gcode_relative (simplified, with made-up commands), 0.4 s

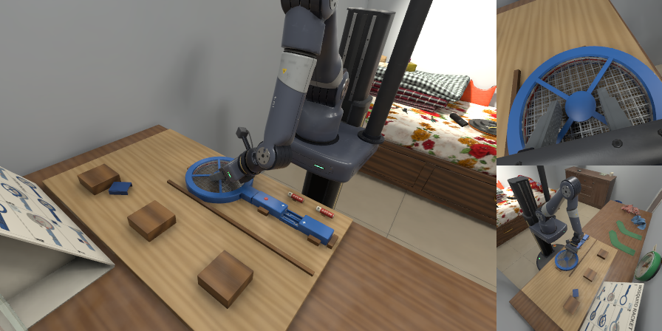R 401 -121 49, 3 -77 -63, -100 -5 1, 49. Camera 854 336 528, -65 -51 -57, -65 76 6

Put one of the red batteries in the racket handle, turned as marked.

G91 G1 X-0.7 Y1.9 Z10.4
